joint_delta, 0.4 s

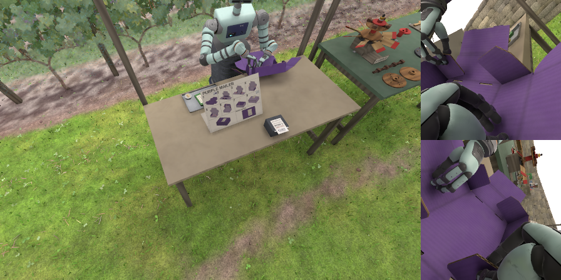R joints 74 42 -34 109 88 -84 -2, 574 -27 916, 50 3 -87, 6 100 7, 0, tips 12 32 103, 14 43 105, 3 44 104. L joints 26 13 -2 132 77 -104 12, 463 94 799, 20 -28 -94, -56 75 -35, 13, tips 14 -27 103, 18 -53 105, 3 -53 105. Torso joints 127. Base. Camera 1732 -687 1964, -51 13 -85, 29 96 -3

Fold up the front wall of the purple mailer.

R492508499533492500517500t505515494i502487495m500498499 L492494500493492508483526t497526503i500500500m500500500 T499 B500500500
